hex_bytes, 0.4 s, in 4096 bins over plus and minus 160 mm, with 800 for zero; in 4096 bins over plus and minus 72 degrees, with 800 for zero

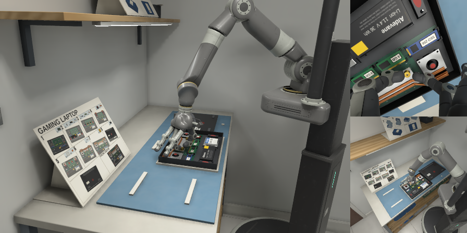R 43 550 1182, -6 100 -4, -73 -7 -68, 17, tips 0 -21 158, 30 125 156, 0 19 160, -30 125 157. Base. Camera 593, 1 32 95, 100 -2 0

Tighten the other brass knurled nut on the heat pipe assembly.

8187E67FD8018602A2E36800800800800800800800800800800800800800800800
